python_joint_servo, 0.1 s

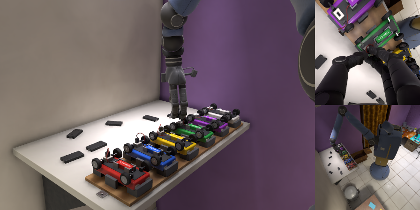R joints 2 138 -62 114 -28 32 0, 247 -831 896, -11 9 -99, -14 98 10, 0, tips 0 -9 175, 15 11 178, -15 1 176. Torso joints 587. Base. Camera 356 109 1231, -4 -95 -31, -100 3 3
arm.servo_j([0.027, 2.400, -1.080, 1.992, -0.496, 0.550, 0.003])
arm.gripper.move(0.000)
arm.move_thumb(0.000, -0.009, 0.175)
arm.move_index(0.015, 0.011, 0.178)
arm.move_middle(-0.015, 0.001, 0.176)
torso.move(0.587)
base.move(0.000, 0.000, 0.000)

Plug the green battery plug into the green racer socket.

arm.servo_j([0.028, 2.399, -1.081, 1.991, -0.496, 0.549, 0.004])
arm.move_thumb(0.000, 0.011, 0.164)
arm.move_index(0.015, -0.007, 0.169)
arm.move_middle(-0.015, -0.011, 0.169)
